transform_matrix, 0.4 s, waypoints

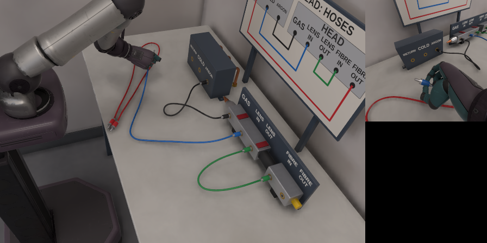R 524 266 86, 51 51 -69, 71 -71 0, 3, tips 17 33 106, 18 59 109, 6 45 63, -10 43 56, -22 42 51. Base. Camera 190 -749 874, 31 60 -74, 93 -36 9
matrix: 0.491 0.706 0.510 0.524 0.489 -0.708 0.509 0.266 0.721 -0.001 -0.693 0.086; gripper: 0.003; thumb: 0.017 0.033 0.106; index: 0.018 0.059 0.109; middle: 0.006 0.045 0.063; ring: -0.010 0.043 0.056; little: -0.022 0.042 0.051
base: 0.000 0.000 0.000

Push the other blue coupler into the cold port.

matrix: 0.639 0.422 0.643 0.571 0.295 -0.907 0.302 0.231 0.711 -0.003 -0.704 0.080; gripper: 0.000; thumb: 0.018 0.041 0.102; index: 0.020 0.049 0.104; middle: 0.006 0.045 0.062; ring: -0.011 0.043 0.056; little: -0.022 0.042 0.050
